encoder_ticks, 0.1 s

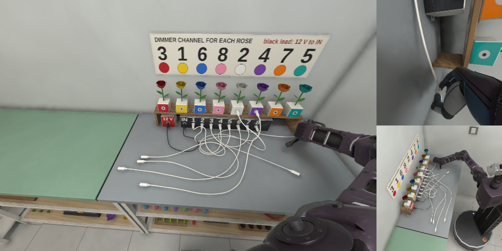R joints 26 88 -59 71 24 -44 45, 328 -732 39, -34 -65 -68, 87 -49 2, 3, tips 14 28 90, 15 49 92, 6 38 52, -8 35 47, -18 35 43. Torso joints 637. Base. Camera 126 -37 543, 67 -29 -68, -39 -92 0
2347,3048,1372,2851,2325,1550,2556,3,14,28,90,15,49,92,6,38,52,-8,35,47,-18,35,43,637,0,0,2048

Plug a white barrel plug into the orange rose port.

2305,3155,1327,2985,2265,1627,2632,0,15,39,85,17,38,85,6,38,52,-8,35,47,-18,35,43,637,0,0,2048
